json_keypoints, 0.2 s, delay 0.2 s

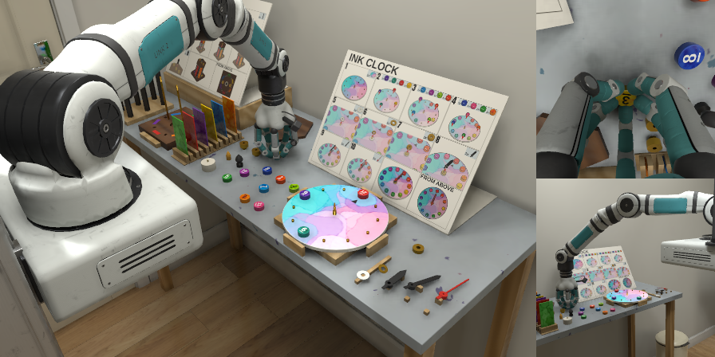R 648 371 15, 0 0 -100, -51 86 1, 18, tips 0 -16 145, 16 -5 146, 10 14 146, -10 14 146, -16 -5 146. Base. Camera -62 -584 721, 48 68 -55, 79 -61 -7
{"arm": {"points": [648.5, 370.6, 135.5, 657.7, 354.6, 15.4, 638.3, 387.4, 15.6], "thumb": [0.0, -16.3, 145.3], "index": [16.1, -5.2, 145.8], "middle": [10.2, 14.2, 145.9], "ring": [-10.1, 14.1, 145.9], "little": [-16.0, -5.0, 145.5]}, "base": [0.0, 0.0, 0.000]}

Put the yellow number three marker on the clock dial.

{"arm": {"points": [643.3, 337.0, 187.3, 647.6, 326.7, 67.3, 638.2, 348.0, 67.4], "thumb": [0.0, 6.9, 129.3], "index": [-16.6, 5.4, 119.9], "middle": [-9.7, -13.0, 120.9], "ring": [9.8, -13.2, 120.8], "little": [16.0, 5.5, 120.7]}}
